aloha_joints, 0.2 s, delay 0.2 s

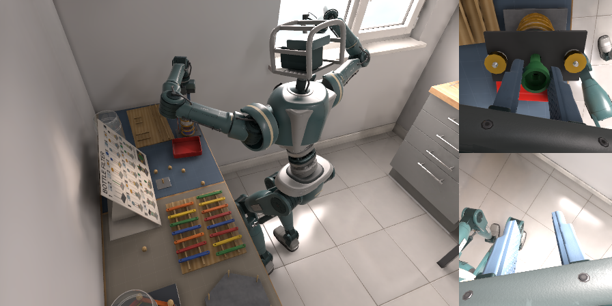R joints 150 84 -89 122 -56 111 25, 278 -328 383, 38 18 -91, 43 -90 0, 36. L joints 112 44 -104 89 -75 92 6, 501 240 195, 0 0 -100, -61 -79 0, 27. Torso joints 333. Base. Camera -523 843 979, 54 -48 -69, -65 -76 2
[1.949, 0.771, -1.819, 1.562, -1.305, 1.598, 0.100, 0.24, 2.611, 1.459, -1.554, 2.124, -0.985, 1.943, 0.441, 0.33, 0.333, 0.000, 0.000, 0.000]

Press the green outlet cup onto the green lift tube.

[1.932, 0.776, -1.824, 1.571, -1.318, 1.580, 0.103, 0.00, 2.610, 1.458, -1.555, 2.123, -0.985, 1.942, 0.441, 0.33, 0.333, 0.000, 0.000, 0.000]
